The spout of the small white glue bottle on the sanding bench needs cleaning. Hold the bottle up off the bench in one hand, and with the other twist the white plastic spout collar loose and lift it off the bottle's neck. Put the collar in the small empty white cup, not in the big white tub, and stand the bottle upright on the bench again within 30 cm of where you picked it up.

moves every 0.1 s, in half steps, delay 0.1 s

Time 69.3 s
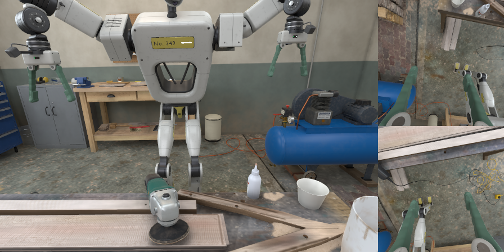C519 R376537423500600500400500502124e340429481 L602522458500600500400500502124e632421521

hold
R500506500 L500506500
R500520500e505510497 L500518500e505524495
R500536502502500500500e507520497 L500534500502500500500e508544494
R500546502e505532495 L500546500e508554494
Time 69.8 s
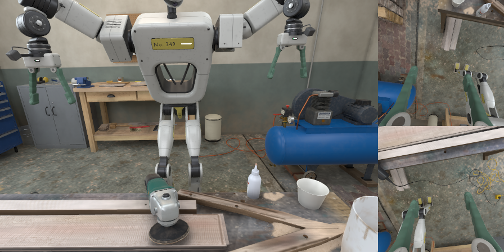C519 R376540423500600500400500502124e341430480 L602525458500600500400500502124e632423521

R500550498e501536494 L500550500e510554494
R500544498e501534496 L500544500e507548495
R500538500e500532500 L500538500e504544499
R500536500e500534500 L500538500e504544499
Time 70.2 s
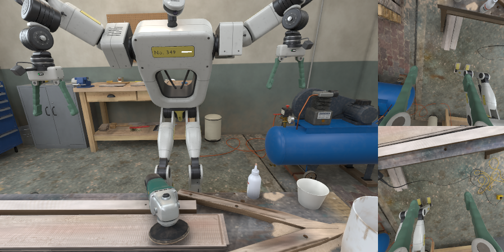C519 R376550423500600501400500502124e341438479 L602535457500600501400500502124e634435520

R500538500e498534500 L500538500e504544499
R500538500e498534500 L500538500e504544499
R500536500e500532502 L500538500e504546499
R500530500498500500500e499530504 L500530500498500500500e503544503
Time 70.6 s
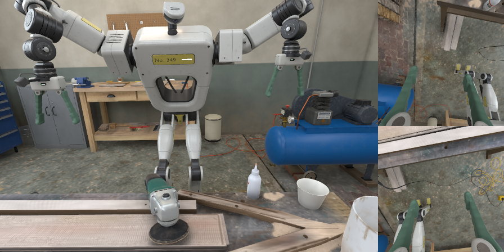C519 R376559423500600501400500502124e341445478 L602544458500600501400500502124e635445519

R500514500e501518506 L500516500e501528506
Le500510502
hold
hold
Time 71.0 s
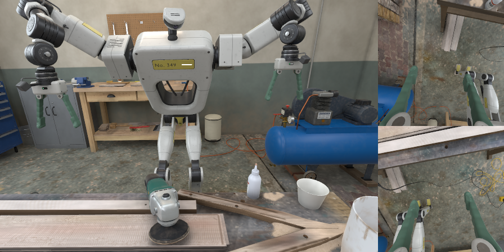C519 R376561423500600500400500502124e341449480 L602547458500600500400500502124e636451520

hold
L498500498500502500476
R501500504491492496500 L494500492500512500500e487482493
R502500509482484490500 L489502485500526500500e478468489
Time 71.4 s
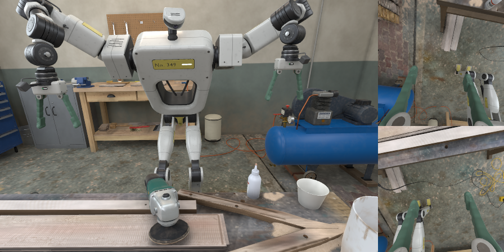C519 R376561423500600499400500501124e341449479 L602547457500600500400500504123e636451520

R506500512473478484500 L483502478498540500500e478472479
R509498512466474480500e424558602 L478502468498550502500e484482470
R516498512466474480500e426574602 L478502468498550502500
R518498510469474483500e435592590 L482502471498546502500
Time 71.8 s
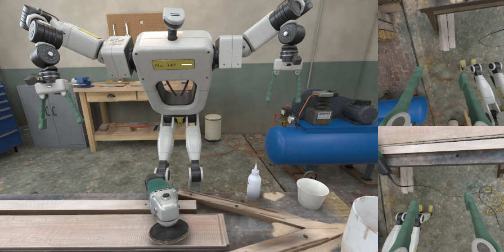C519 R377561425515597479402511482124e327458496 L598547451499600499406500535100e631445515

R519500508473478486500e445600578 L483504474498540502500
R517500506478482487500 L486504478498532500500e501506478
R516500504482484490500 L489502483498526500500
R514498503482486490500 L489502483498524502500
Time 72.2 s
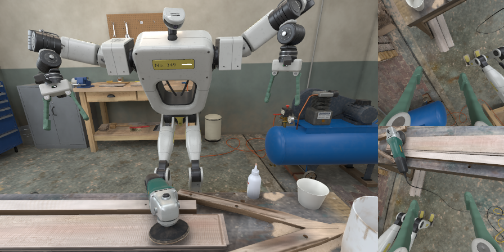C519 R381561427530588464408517464124e315479513 L595548446499600498420500560100e630444509

R518498504482486490500 L489502483498526500500
R522500503482486490500e498642520 L489502483498526500500
R522502501484486490500 L487502483498526500500
R522502503484486490500 L490502481498526500500
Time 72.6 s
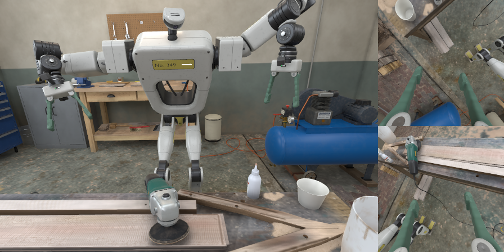C519 R385560428542580456414518452124e312508520 L593548443498600497433501574100e628443505

R528500502480484489500e519596527 L490504481498530500500
R541500501473478486500e529606535 L483504476496540501500
R555500500466472480500e542618540 L477504468496550499500
R570500498462470479500 L477504466496554499500
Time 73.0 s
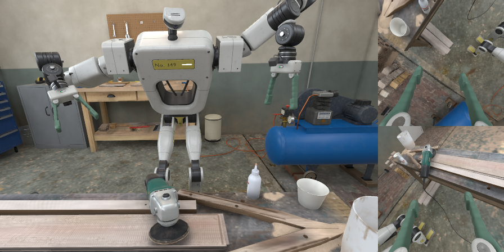C519 R393560428556566450425516436124e316532525 L589549437498600496456503590100e626442501

R581502494462470479500 L477504464496554499500
R595502489464472479500 L479506465496554499500
R602504486468474480500 L479506466496554499500
R604508485475480484500 L477506466496554499500e487504468
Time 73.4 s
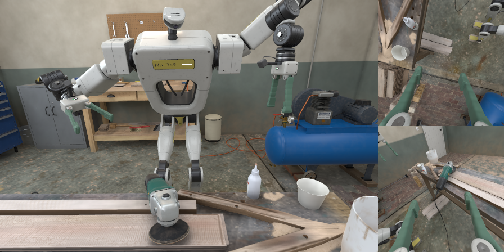C519 R412561427576542450443507418124e327553530 L585550430497600495496505600100e621439493

R605510481482486490500 L477506464494554499500e493510470
R603510478489492493500e552562444 L477506466494554499500e499518467
R601512478495496497500e557556437 L477506466494554499500e495516468
R602514476e560550434 L477508466494554499500e493514468
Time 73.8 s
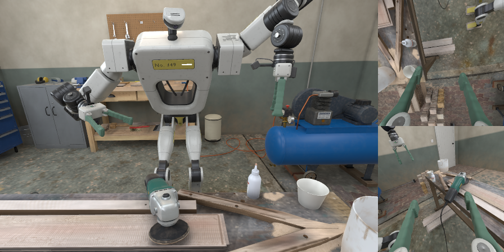C519 R435563423584529454451501413124e338568521 L579551422496600493537508593100e619441486

R600516474e565546433 L477506464495554497500e493516468
R598518473e570544436 L479506466495554497500e489512469
R599518471e575542439 L477506466495554497500e491514469
R599518471e580538444 L477506466495554497500e491516469
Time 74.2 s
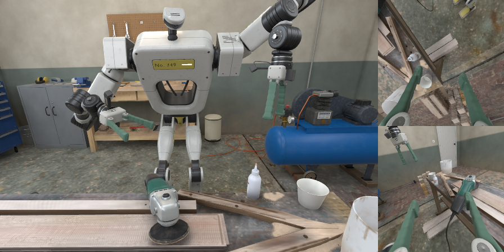C519 R457566418584529454452500412124e352579507 L575553414495600492572509569100e617444479

R597520471e583534449 L477508464495554497500e488512471
R595520468e586528456 L477508464495554497500e490516471
R595522468 L477508466495554497500e492518472
R598524467 L479508466495554497500e492520472
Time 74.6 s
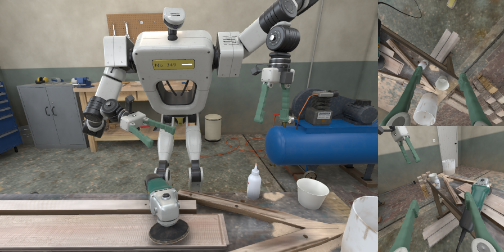C519 R479570411584529454452500412124e371586496 L570554406494599490594509534100e614447471

R596526466 L479508466495554497500e490520471
R594526466 L477508466493554496500e492522472
R592528466 L475508466493554496500e490522471
R592530464 L477508466493554494500e488522471
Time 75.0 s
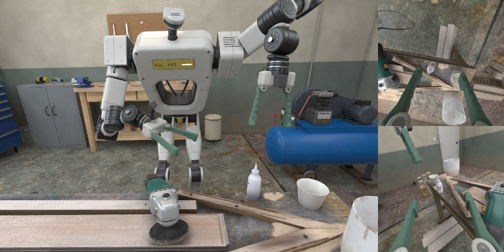C519 R501575404584529454452500412124e391590490 L565556399493599489600506493100e612451464

R592532464 L477510464493554494500e486520472
R591536461 L477510464493554496500e486522472
R589538461 L477508466493554494500e485520474
R587542462 L477508466493552494500e485522474
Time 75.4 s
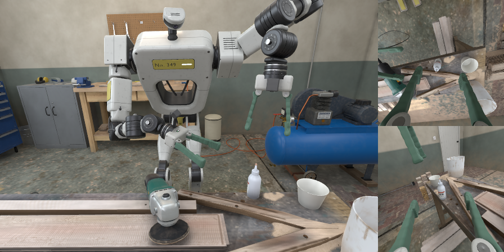C519 R522582397584529454452500412124e408590485 L560558391492599487588501453100e608456458

R578546462 L478510468493550494500e483520476
R565544466 L482508471493544494500e486516480
R551538473 L484506478495536497500e491518484
R534530479 L487504485497526497500e492512488
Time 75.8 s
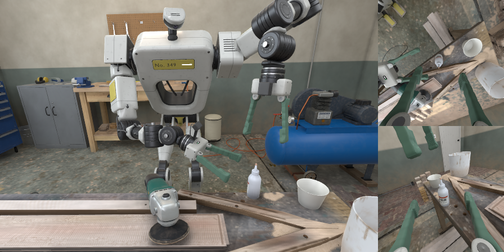C519 R539591390584529454452500412124e422586481 L556560384492599485566495425100e605460452

R520524486 L494504490498516498500
L497500495498508500500
hold
R498502500
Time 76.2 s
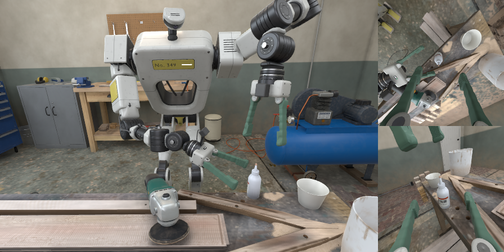C519 R543594387584529454452500412124e427584479 L554561382491598485557493418100e603461451

hold
R506504493500500500460 L500502500500502500500
R530512474500500500460 L500502500500510498500
R550520460500500500460 L500500500498522498500
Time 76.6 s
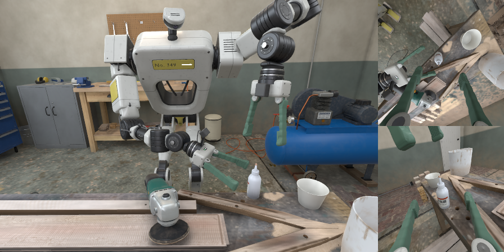C519 R544595386584529454452500412124e427584478 L554561383491598485556493418100e604461451

R552520461500500500460 L500500498497534495500e506508499
R539518472500500500460 L502500500495542493500
R522510483500500500460 L500500500495546493500e502502500
R510504494500500502460 L498498500495546493500
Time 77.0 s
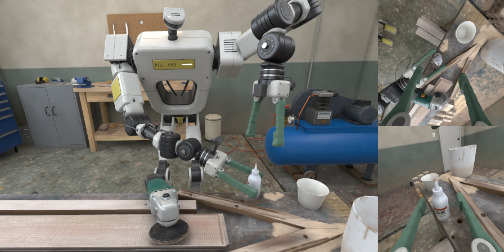C519 R554599379584529454452500412076e437576471 L554561382491598485531488406100e604462450

R502500498500502502460 L500500502497544493500
R500500500500502500465 L500500500497544493500e502506498
L500500500495546495500
L500502500495546493500e504502501
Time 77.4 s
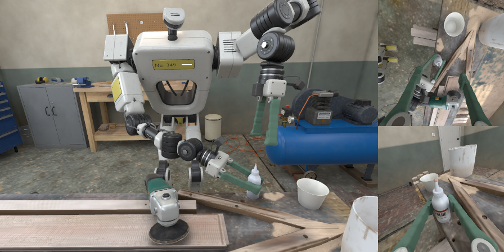C519 R555599378584529454451500413032e438576470 L554561382491599485497485401100e603462450

R500500500 L500500500495544493500
R500494500 L500500500495544493500
R502478500500498500500 L500500500495544493500
R502460498500494502500 L500500500497546493500
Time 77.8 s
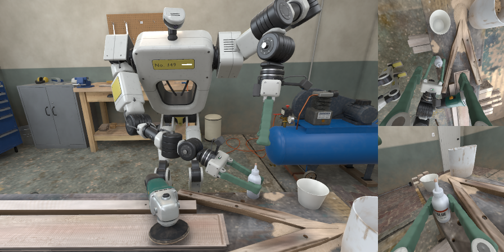C519 R555598378584529454452500413031e438576470 L554561382491598485463483409100e603461451

R504456499494482507500 L500500500497546493500e500496502
R506460499490470510500 L500498500495542495500
R508470500490464510500 L500500500497532495500
R508478500490466510500 L500500498498522498500
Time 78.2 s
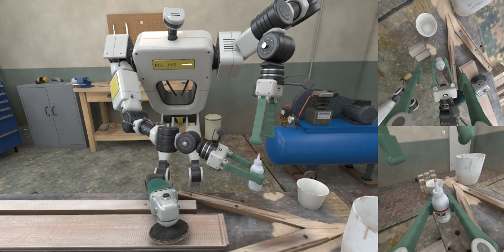C519 R556590378588531465466493406031e437570463 L554561383491598485434483426100e603459451

R504482501492470508500 L500500500498512498500
R502484502494476507500
R502486502494484507500
R502490500497490505500 L500500500
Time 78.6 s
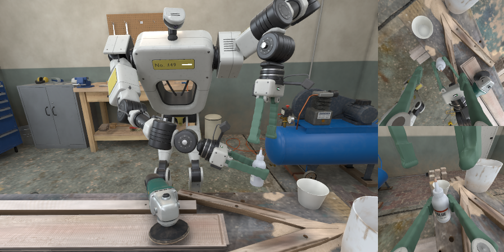C519 R557586378592535482486486402031e438555451 L554561383491598485429483432100e602458451

hold
R500500500500498500500
hold
hold
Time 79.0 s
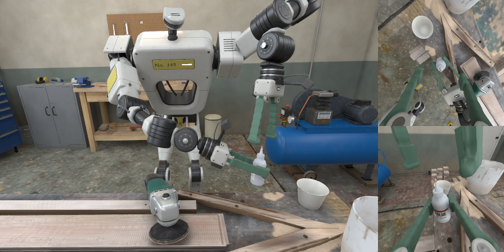C519 R557585378592536485490485402031e439551448 L554561382491598485429483432100e602458451

L497536495500500500460
L496568489500500500460
L496568489500500500460
R500500500 L498546491500500502460
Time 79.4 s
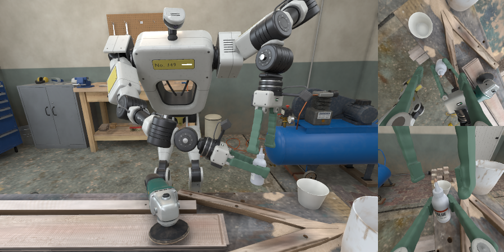C519 R557585378592536485490485402031e439551448 L554570381491599485429484432091e601462448

L498522498500500500460
L498506500500500500460
L498500500500500500460
L500500500500500500466
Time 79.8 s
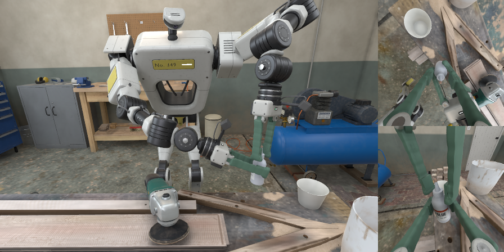C519 R557585379592536485490485402031e439551448 L553574380491599485429484432035e600465446

hold
hold
Re493496494
Re486492491 L500500500
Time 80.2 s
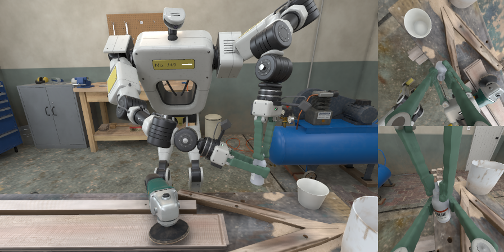C519 R557585379592536485490485402031e439551448 L553574380491599485429484432020e600465446

Re484490488
Re484490488
Re486490489
Re486488489
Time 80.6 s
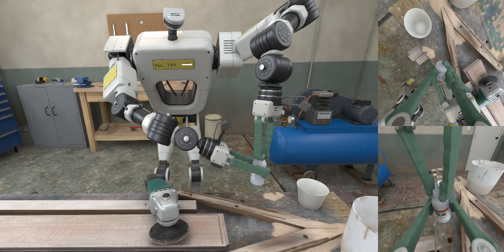C519 R557585379592536485490485402031e436549446 L553574380491599486429484432020e600465446

Re486488489
Re486486489
Re486486489 Le506506501
L500500500500496502500
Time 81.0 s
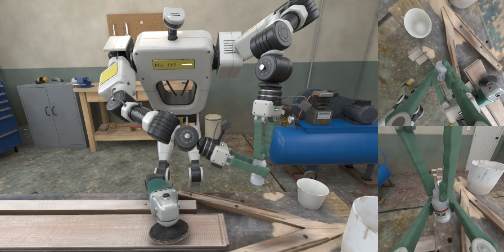C519 R557585378592536485489485402031e433547443 L553574380491599485429484432020e600465446

R500500500500502500500e489496495 L500500500502486502500
R500500500500504500500e488500497 L500498500502474502500
R498500498498508500500e487512503 L500498500503458507500
R500500498498510498500 L500500500504442509500
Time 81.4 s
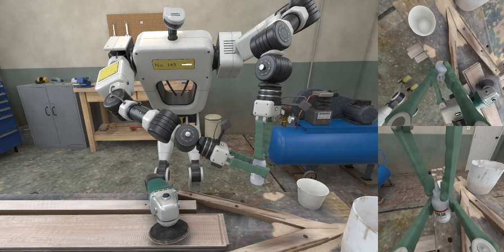C519 R557585379592536484489484402031e431545442 L553574380491599485439483423020e601467446

R500502498498512498500 L500500498506428510500
R500502498498514498500 L500500500508418512500e511520498
R500500498498514498500 L500498498507410514500
R500500500498512498500 L500498500509404514500
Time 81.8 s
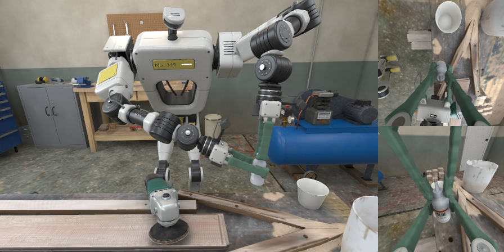C519 R557585378591534475480484403031e428550444 L554574381491599485491485402020e603470446

R500500500498512498500 L500498500509402514500e511522498
R500500500498512498500 L498498498507402514500
R502500500498512498500 L500498498507402516500
R502500500496512499500 L500498498509402516500e512520501
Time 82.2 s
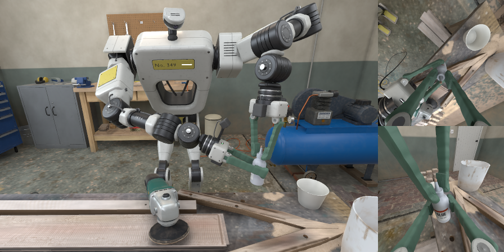C519 R557585377588533466470484406031e426555446 L553574381492599486561494421020e604474445

R500500500496514499500 L500498498509402514500
R500500500498514498500 L500500498507402514500e505522497
R500500502497512497500 L498500498507402514500
R502500502497512497500 L500500498507402514500
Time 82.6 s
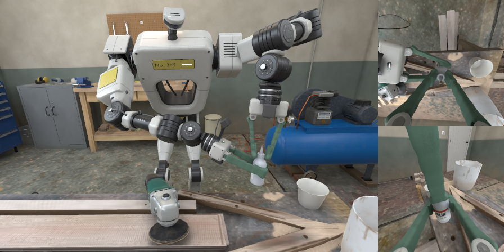C519 R557585377584532457460483410031e426559449 L553574381491599486598506484020e606478445

R500500502498512498500 L500498498507402514500e508518500
R500500502498512498500 L500498498509402514500
R500502500497512497500 L503500497509402514500
R500500500497514497500 L501500496507402514500e506518499
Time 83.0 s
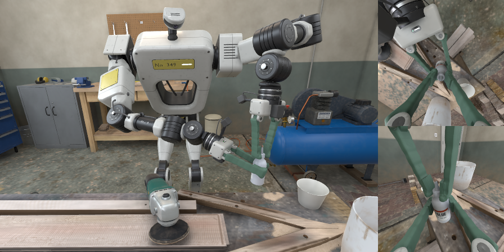C519 R557584377581530449451483414031e426563453 L553574381491599486582515555020e607482445

R500500502498514498500 L502498498507404514500
R500500502498512500500 L502498498507406514500
R498500500498512500500 L500498498507406514500e506520499
R498500500498512498500 L500500498507406514500
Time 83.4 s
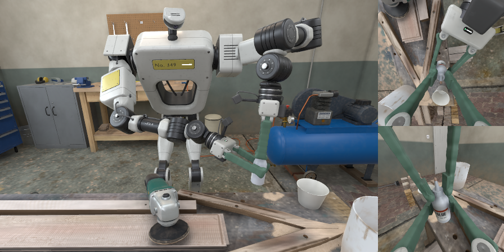C519 R557584376575528441443483420031e428566456 L553574381491599486523516596020e608485444

R498502500498512498500 L502500498508406512500
R498502500498512498500 L502500498508406512500e501514496
R498500500498514498500 L500500498507406514500
R498500500498514500500 L502500498507410514500
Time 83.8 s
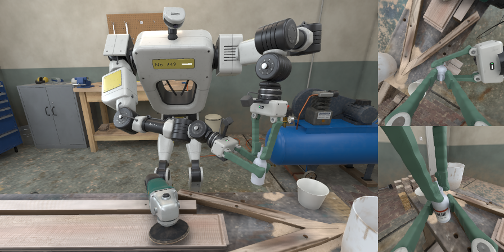C519 R556584376570526434435483425031e431567459 L553574381491599486453508588020e608488444

R498500500498512500500 L502498500508414512500e502492500
R498500500500512498500 L500498500508412512500
R498500498500512498500e515500505 L498498500508408512500
R498498498498512498500 L500496498507410514500e503498503
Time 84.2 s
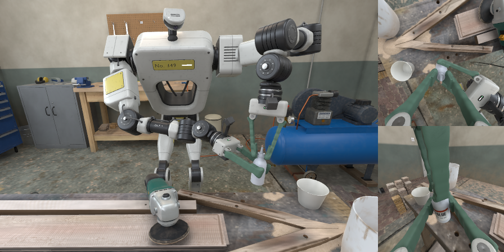C519 R556584376564525427428484432031e434570461 L554574380491599486408497539020e608489444

R498502500498512500500e514494501 L500496500505418513500e501474506
R500502500500510500500 L502494502506432510500e499462506
R498500500500506500500e505490495 L500490502505448507500e497466505
R500498500498504500500e502492492 L500496502503468505500e499478504
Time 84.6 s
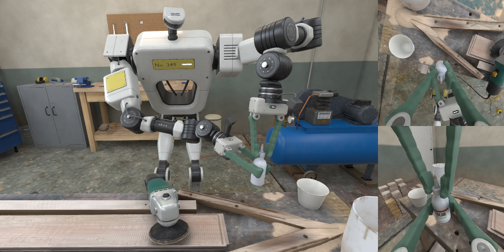C519 R556584376558524422423484438031e437568462 L554573381491599485402489483020e608484445

L500500500
R502498498500500500500
L500500500500500500500
hold
